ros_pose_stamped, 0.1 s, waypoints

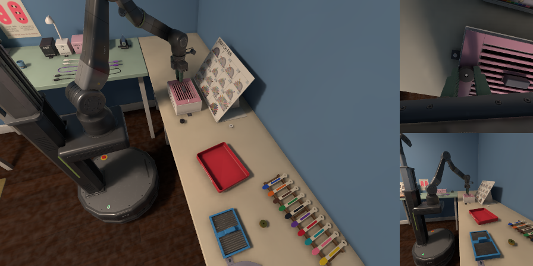R 527 148 96, 0 0 -100, 25 -97 1, 24. Base. Camera 255 -737 749, 28 56 -78, 93 -37 7
pose: {position: {x: 0.5273, y: 0.1482, z: 0.0961}, orientation: {x: 0.992, y: 0.124, z: 0.002, w: 0.002}}
gripper: {position: 0.0240}
base: {forward: 0.0000, left: 0.0000, turn_left: 0.000}

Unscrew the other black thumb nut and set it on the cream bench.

pose: {position: {x: 0.5270, y: 0.1481, z: 0.0986}, orientation: {x: 0.993, y: 0.122, z: 0.001, w: 0.002}}
gripper: {position: 0.0370}
base: {forward: -0.0001, left: 0.0000, turn_left: 0.000}
